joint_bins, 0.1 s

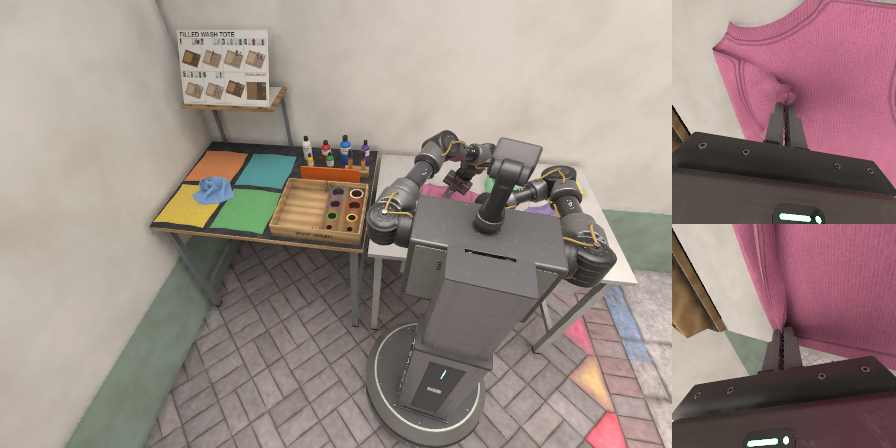R joints 83 5 -109 127 -38 -28 8, 282 98 805, -9 61 -78, 10 -78 -62, 3. L joints 99 -15 -130 58 -76 21 -36, 594 67 815, 5 33 -94, -28 -90 -33, 5. Torso joints 650. Base. Camera -571 164 1855, 62 24 -74, 30 -95 -6

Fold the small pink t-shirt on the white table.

127 129 128 128 129 127 125 0 127 126 126 126 128 127 127 16 128 128 128 128
